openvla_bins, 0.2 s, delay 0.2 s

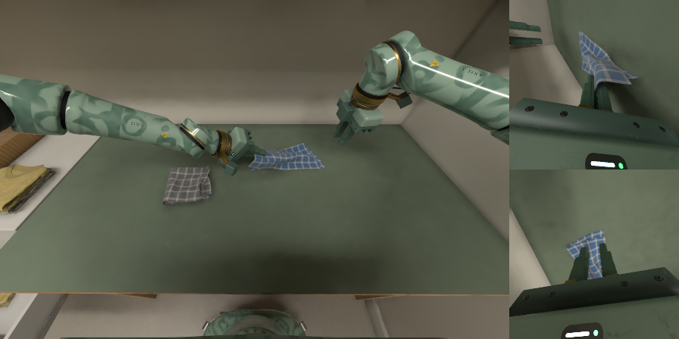R 253 -95 500, -3 53 85, 16 84 -52, 20. L 19 -49 518, 78 11 62, -59 48 65, 3. Base. Head 0 50. Camera 1252, 0 -64 -77

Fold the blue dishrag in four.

128 128 128 128 128 128 46 130 140 121 117 115 114 2 128 128 128 128 128
